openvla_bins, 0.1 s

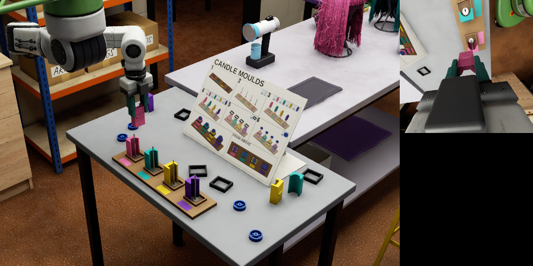R -199 -74 1766, 0 84 55, -78 34 -53, 37. Base. Camera 1944, 0 -84 -54

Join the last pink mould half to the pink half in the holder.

127 138 127 128 125 126 75 128 128 128
